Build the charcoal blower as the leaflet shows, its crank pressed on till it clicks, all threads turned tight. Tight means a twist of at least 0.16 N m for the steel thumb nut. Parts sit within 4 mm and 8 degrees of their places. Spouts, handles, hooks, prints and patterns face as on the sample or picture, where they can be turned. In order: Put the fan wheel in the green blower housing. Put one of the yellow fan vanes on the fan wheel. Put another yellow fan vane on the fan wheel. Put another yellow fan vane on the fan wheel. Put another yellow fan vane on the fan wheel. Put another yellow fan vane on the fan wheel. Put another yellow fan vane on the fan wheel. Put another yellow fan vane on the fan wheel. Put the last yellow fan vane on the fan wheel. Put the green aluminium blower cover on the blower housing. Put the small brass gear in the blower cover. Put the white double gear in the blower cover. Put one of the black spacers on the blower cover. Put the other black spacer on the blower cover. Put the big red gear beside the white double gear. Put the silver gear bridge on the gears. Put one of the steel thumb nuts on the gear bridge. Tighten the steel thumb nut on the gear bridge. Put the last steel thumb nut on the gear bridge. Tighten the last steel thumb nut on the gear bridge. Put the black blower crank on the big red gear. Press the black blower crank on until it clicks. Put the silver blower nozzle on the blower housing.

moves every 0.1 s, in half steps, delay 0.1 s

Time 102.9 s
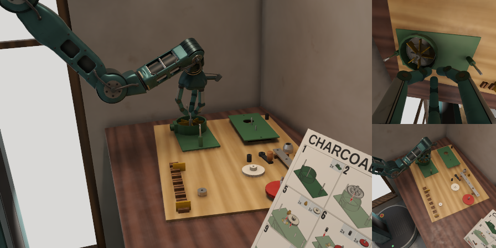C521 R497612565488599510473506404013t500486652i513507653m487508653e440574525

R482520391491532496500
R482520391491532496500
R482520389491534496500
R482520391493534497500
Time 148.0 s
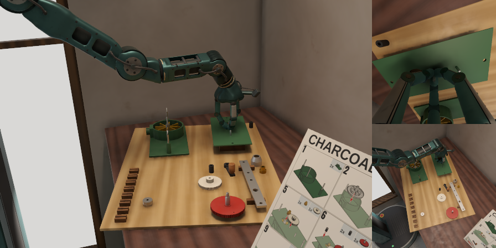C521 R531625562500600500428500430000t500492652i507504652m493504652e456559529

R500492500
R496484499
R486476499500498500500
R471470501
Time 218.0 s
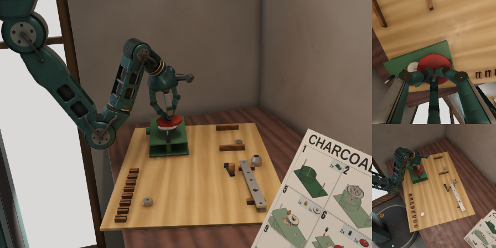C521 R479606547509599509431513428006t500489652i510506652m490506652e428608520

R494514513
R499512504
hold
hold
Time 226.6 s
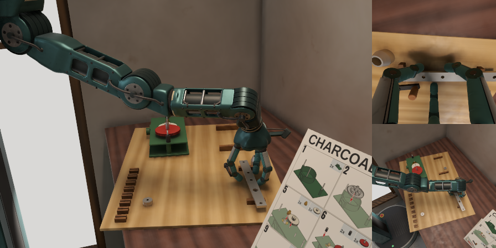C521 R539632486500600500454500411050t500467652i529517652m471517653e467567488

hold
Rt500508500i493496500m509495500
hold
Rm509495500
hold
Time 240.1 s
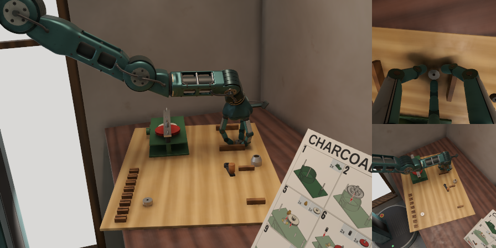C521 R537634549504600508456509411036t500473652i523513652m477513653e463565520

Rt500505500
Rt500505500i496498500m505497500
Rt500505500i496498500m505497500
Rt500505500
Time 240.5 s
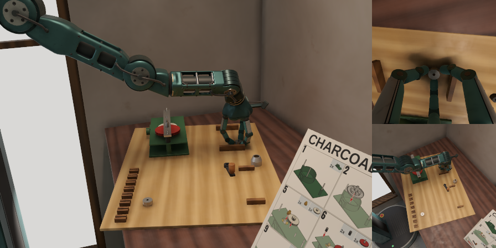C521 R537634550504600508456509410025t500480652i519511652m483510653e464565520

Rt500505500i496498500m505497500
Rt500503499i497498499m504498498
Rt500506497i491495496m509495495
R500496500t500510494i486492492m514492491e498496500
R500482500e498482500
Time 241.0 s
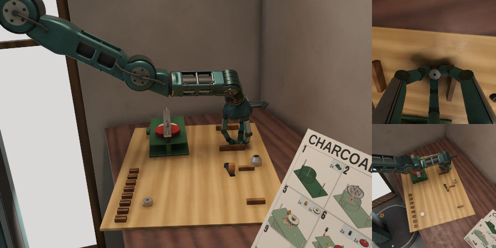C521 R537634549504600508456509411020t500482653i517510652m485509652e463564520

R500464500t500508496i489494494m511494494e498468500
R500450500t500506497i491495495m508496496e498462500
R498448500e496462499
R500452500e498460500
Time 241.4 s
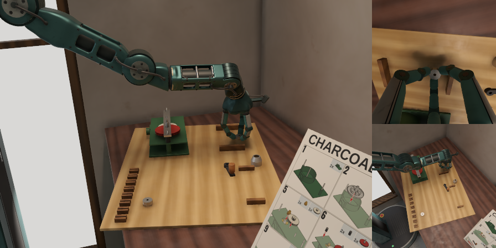C521 R537627549504600508456509411019t500483652i517510652m485508652e463559520

R500458500i491495496e498460500
R502460500e500460500
R500462500e500462500
R500460500e500462500
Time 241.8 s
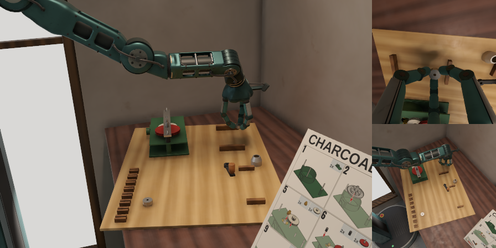C521 R537618549504600508456509411020t500483652i517510652m485509652e463551520

R498462500e498462500
R500460500e498460500
R500462500e500460500
R500464500e500458500
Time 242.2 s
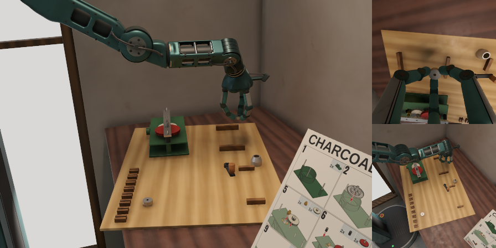C521 R537610549504600508456509411020t500483652i517510652m485509652e463543520

R500474500e502454500
Re502470500
hold
hold
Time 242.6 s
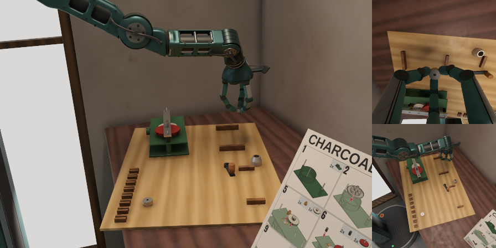C521 R537605549504600508456509411020t500483652i517510652m485509652e463535520

hold
R500498500
hold
R493498505500498500500
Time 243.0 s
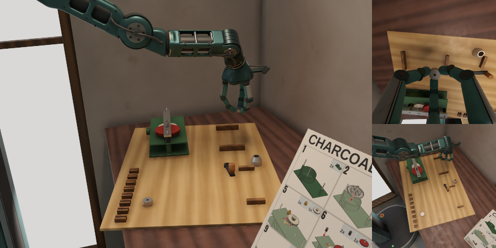C521 R537605549504600508456509411020t500483652i517510652m485509652e463535520

R484500511500496500500
R470502519500492500500m509496496
R458500527500488500500m509496496
R442500536500482500500i490494495m509497496
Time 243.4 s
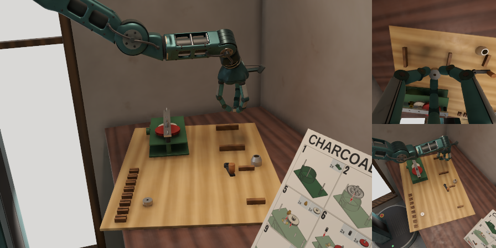C521 R532605553503600508461509408020t500483652i517510652m485509652e458542521

R430500546500478500500m509497496
R419502554500476502500m510496496
R412502557500472502500t500507497i488493494m511495495
R410504558500470502500t500509496i487493493m513495494
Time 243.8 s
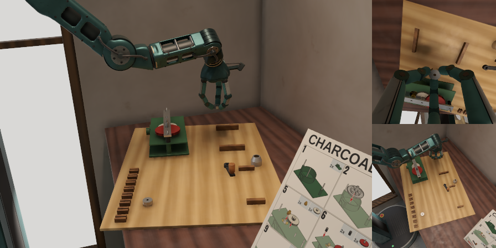C521 R515605564502600508478508403020t500483652i517510652m485509652e447552524

R409504560500470500500i486492493m513494493
R409502560500468500500m513494493
R408502558500466502500m513494493
R412504557500468502500m513495494
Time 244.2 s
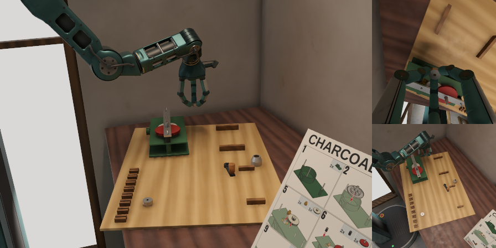C521 R499606575501600508498508400019t500483652i517510652m485508652e438558527

R416506556500468500500m513495494
R426508549502472500500m513495494
R438508539502476502500m513495494
R454510530502482502500m513495494
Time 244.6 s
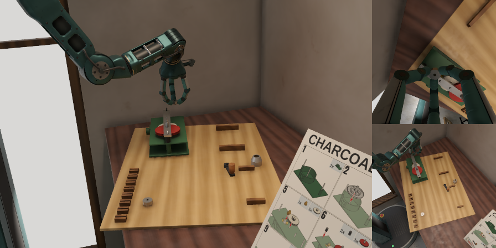C521 R480607587499600508521508403019t500483652i517510652m485508652e429562531

R467510522500486500500m513495494
R481510513500492500500m513495494
R491508506m513495494
Rm513495494
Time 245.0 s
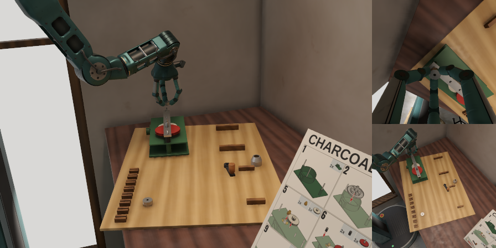C521 R475609590498600508528508404019t500483652i517510652m485508652e427563532

Rm513495493
Rm513495493
Rm513495494
Rm513495494
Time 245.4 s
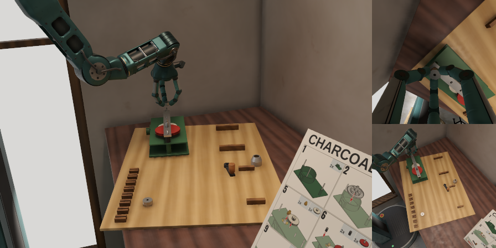C521 R475610590498600508528508404019t500483652i517510652m486508652e427563532

R498500500m513495494
R498504500m513495494
R498508500498500500500m513495494
R498510502496500497500m513495494
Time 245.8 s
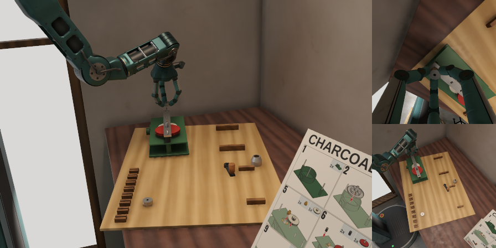C521 R475611590498600508528508404019t500483652i517510652m485508652e427563532

R498510502m513495494
R498512502m513495494
R500508500m513495494
R498506500m513495494
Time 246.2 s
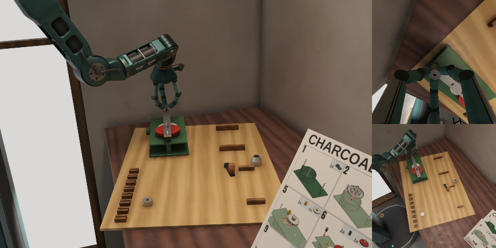C521 R475613590499600506528506404019t500483652i517510652m485508652e426563532

Rm513495494
Rm513495494
Rm513495494
Rm513495494
R500500500i487492493m513496494
R500502500m513496494
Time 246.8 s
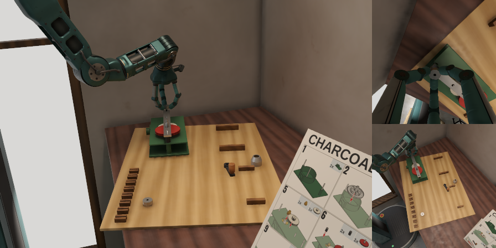C521 R475613590499600506528507404019t500483652i517510652m485508652e426563532

R500506500m513496494
R500508500m513496494
R500508500m513496494
Ri486492493m513496494
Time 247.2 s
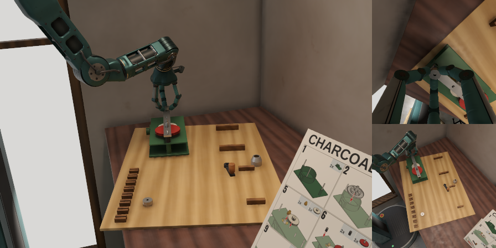C521 R475615590499600507528507404019t500483652i517510652m485508652e426563532

Rm513496494
Rm513496494
Rm513496494
Rt500506497i490494495m510497495
R498500500t500502499i496498499m504499499
Rt500499500i501500500m499500500
Rt500499500m499501500
Rt500498500i501501500m498501500
Rt500498500i501501500m498501500
R500498500500498500500t500494500i505503500m494504500
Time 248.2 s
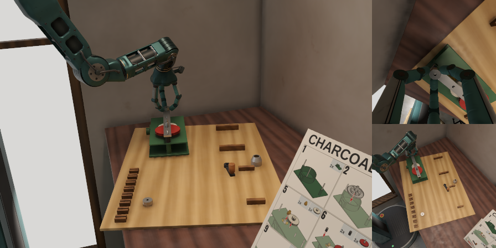C521 R475615590499600507528507404023t500481652i519511652m484509652e426563532

R500498500498490500500t500489500i510506499m490506500
R502500500498478500500i509505500
R502500500496462497500i504502500
R504502501494450497500t500498501i500500501
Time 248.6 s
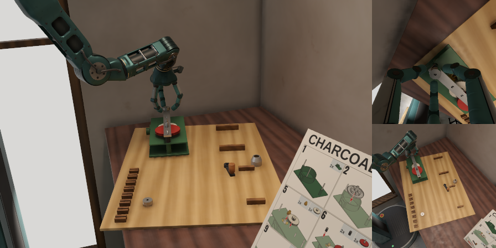C521 R475615590499600505538505408044t500470652i528516652m475515652e429562534

R504502501494442497500
R502502500494442499500
R500500500496454499500
R500500500498470500500
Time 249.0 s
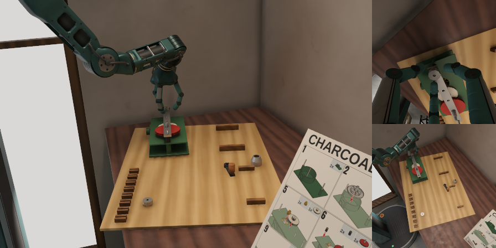C521 R475615590500600501568501427046t500469653i528516653m473515652e434557538

R505500495498486500500
R512498492
R518500489
R524500492500500500500
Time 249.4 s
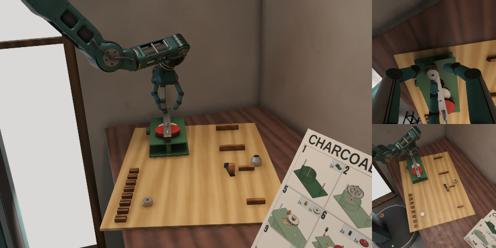C521 R477615589500600500578500437045t500469653i527516653m473515652e437554540

R525500499
R524500502
R524500500t500504499
R525500497t500505498
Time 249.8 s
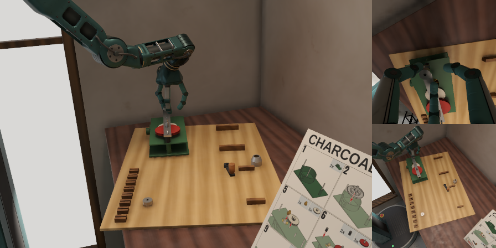C521 R481615589500600500578500437048t500465654i527516653m473515652e440552541

R525500488t500506498
R520500479t500506498
R513500474t500506498
R503500474
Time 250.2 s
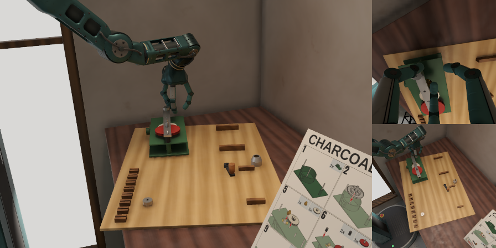C521 R486615587500600500578500437046t500469652i527516653m473515652e444549541

R495500475
R490500476
R484500479t500498501
R481500484
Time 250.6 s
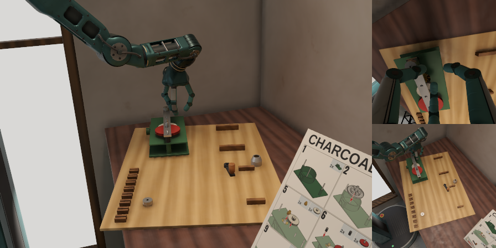C521 R486615582500600500578500437043t500473651i527516653m473515652e443551538

R479500492t500496502
R478500500
R477502506t500496501
R477502512t500495501
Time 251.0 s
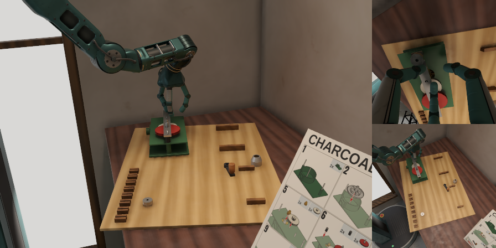C521 R481615580500600500578500437044t500472652i527516653m473515652e437556536

R482500519
R487500524t500496501
R495500526t500496501
R503500525
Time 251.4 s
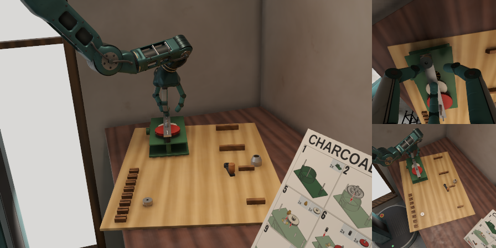C521 R478615583500600500578500437046t500468652i527516653m473516652e436556537

R508500520t500499500
R510500512t500501500
R507500505t500502500
Rt500504499
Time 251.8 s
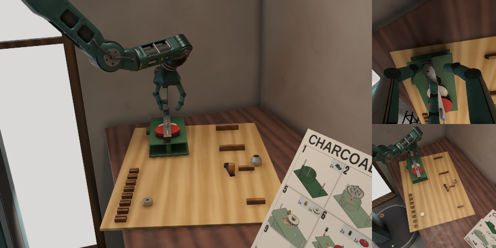C521 R478615587500600500578500437049t500464653i527516653m473516652e437554539

hold
Rt500505499
Rt500506499
R506500503
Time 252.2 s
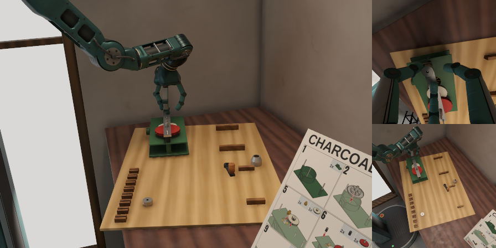C521 R478615587500600500578500437048t500465653i527516653m473516652e438554539

R509498506t500507498
R517498507
R521500506t500507498
R526500501t500507498
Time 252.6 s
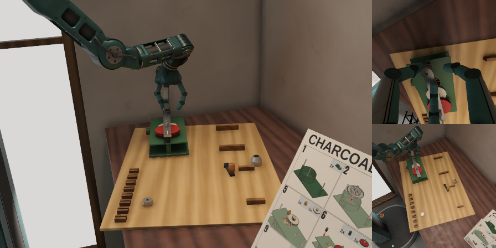C521 R480615589500600500578500437048t500466653i527516653m473516652e440552541

R526500493t500508498
R523500484t500508498
R518500479t500507498
R511500474t500504498
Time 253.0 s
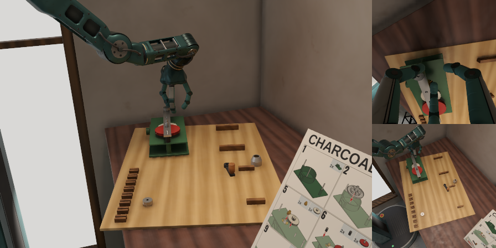C521 R485615588500600500578500437044t500472652i527516653m473516652e444549541

R503500474t500501499
R497500475t500497501
R494500479t500495502
R487502481t500495502
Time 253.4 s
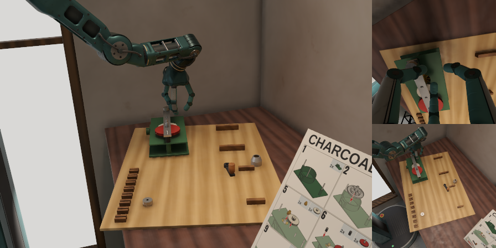C521 R486615583500600500578500437043t500474651i527516653m473516652e443550539

R482500487
R477500492t500496501
R476500498t500495501
R475502505
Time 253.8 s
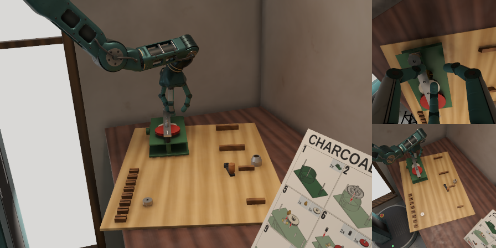C521 R482615580500600500578500437044t500471652i527516653m473516652e438555536

R477502512t500495501
R484500519t500495501
R489500524
R495500526
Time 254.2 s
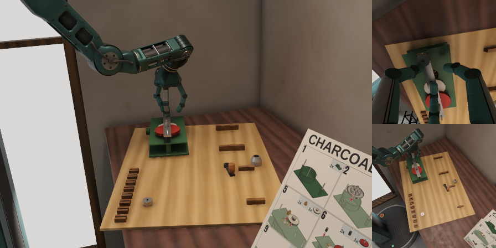C521 R479615582500600500578500437047t500468653i527516653m473516652e436556536

R502500525
R508500520t500501500
R510500512
R507500505t500503500
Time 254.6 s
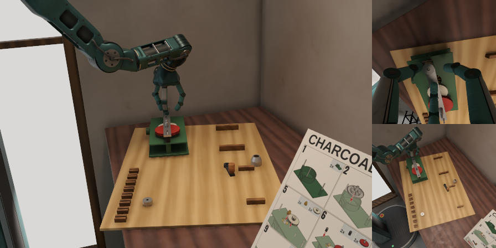C521 R478615587500600500578500437049t500464653i527516653m473516652e437554539

Rt500504499
Rt500505499
Rt500506499
Rt500506499
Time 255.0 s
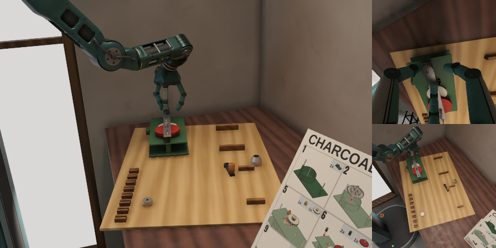C521 R478615587500600500578500437048t500465653i527516653m473516652e438554539

R508500501t500506499
R511500504t500506498
R517498507t500507498
R521500506
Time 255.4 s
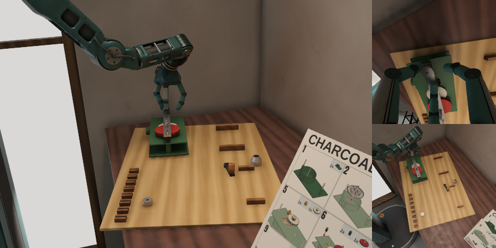C521 R479615588500600500578500437048t500466653i527516653m473516652e439553540

R526500501t500508498
R528500493
R523500486t500509497
R516500479
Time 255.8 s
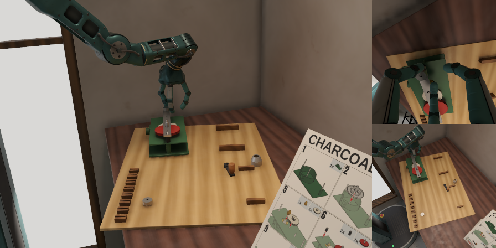C521 R484615589500600500578500437046t500469653i527516653m473516652e443549542

R511500474
R505500472t500501500
R498500475t500498501
R494500479t500495502
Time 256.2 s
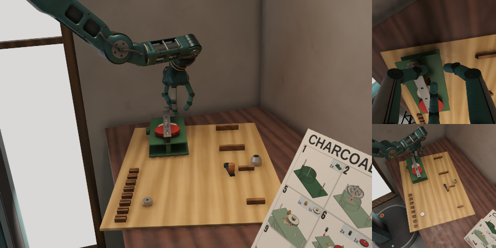C521 R486615584500600500578500437042t500475651i527516653m473516652e443550539

R487500481t500495502
R482500487t500496501
R477500492t500496501
R476500498
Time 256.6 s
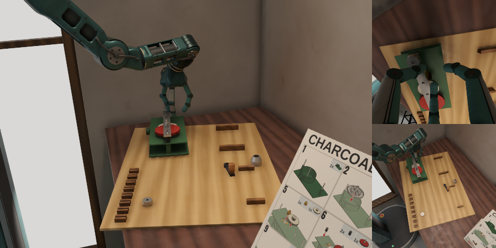C521 R483615581500600500578500437044t500471652i527516653m473516652e439554536

R475500505t500496501
R477502512t500496501
R484500519t500495501
R490500522
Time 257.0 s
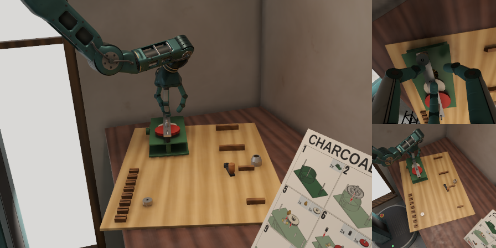C521 R479615581500600500578500437045t500470652i527516653m473516652e436556536

R498500524
R503500525
R508500520
R510500514t500501500
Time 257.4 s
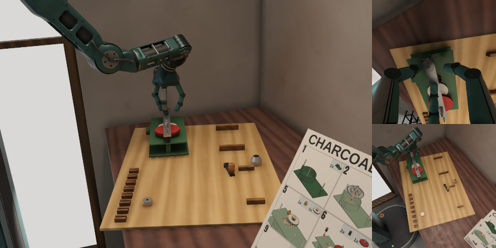C521 R477615585500600500578500437048t500465653i527516653m473516652e437555538

Rt500503500
Rt500504499
hold
Rt500505499
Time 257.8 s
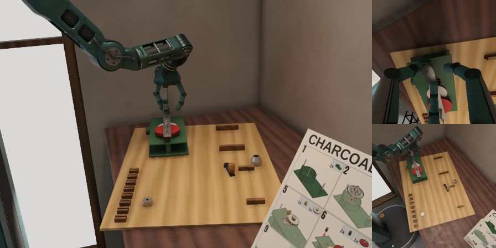C521 R478615587500600500578500437048t500465653i527516653m473516652e438554539

Rt500506499
R508500501t500506498
R511500506t500506498
R517500507t500507498
R521500506
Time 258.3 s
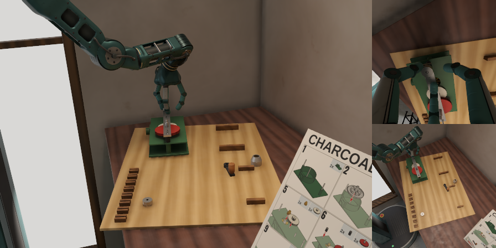C521 R479615588500600500578500437048t500466653i527516653m473516652e438553540

R524498500t500508498
R526498493
R523500486t500508498
R518500479t500507498
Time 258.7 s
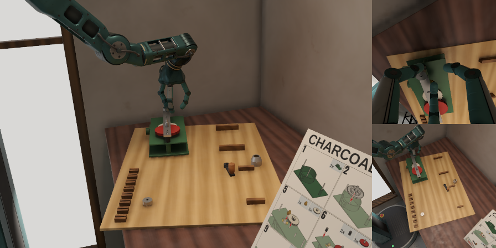C521 R484615589500600500578500437046t500469652i527516653m473516652e443549542

R511500474
R505500472t500501499
R498500477t500497501
R493500480t500495502
